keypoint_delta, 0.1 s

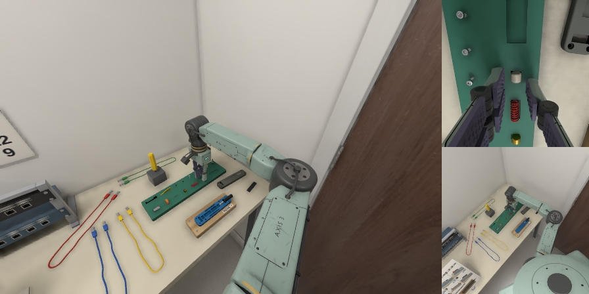R -86 519 533, 0 100 0, 69 0 -72, 24. Base. Camera 566, 0 57 82, 100 0 0

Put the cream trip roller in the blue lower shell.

R501509499
